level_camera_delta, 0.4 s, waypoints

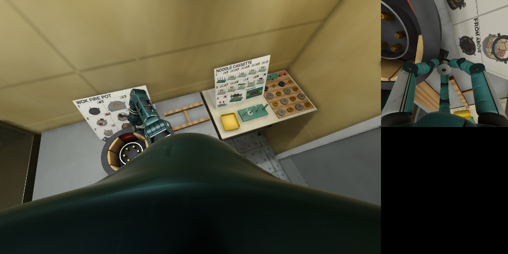R -295 776 355, 1 100 0, 59 0 81, 26, tips 0 -22 153, 18 11 153, -18 11 153. Base. Camera 911, 0 91 41, 100 0 0

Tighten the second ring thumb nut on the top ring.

R501500499501610500481t500526486i470483479m532482478 B500500500
